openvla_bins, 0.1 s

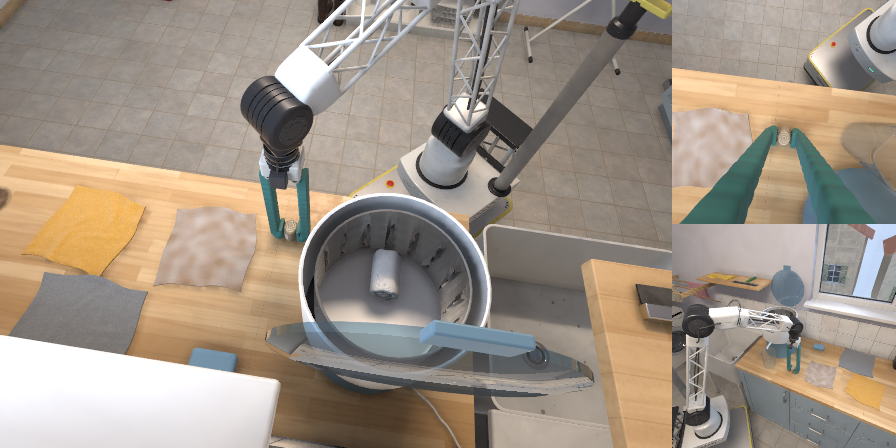R -117 14 983, -5 47 88, 99 15 -2, 33. Camera 913, 5 -47 -88

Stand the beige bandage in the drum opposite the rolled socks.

128 124 120 128 128 128 38
